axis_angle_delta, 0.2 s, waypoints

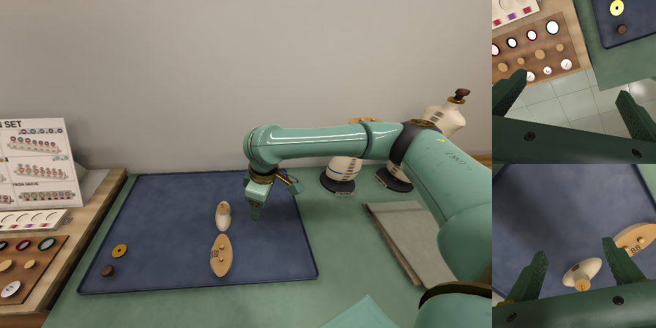R 409 -191 150, -1 0 -100, -69 72 1, 68. L 518 387 316, 0 0 -100, -78 -62 0, 110. Base. Camera 144 -33 580, 69 -29 -67, -39 -92 0

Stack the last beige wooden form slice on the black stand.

right position: -1.1 5.7 -3.4; rotation: 0.05 -0.02 1.00 9.5
left position: 0.0 0.0 0.0
base: 0.0 0.0 0.0
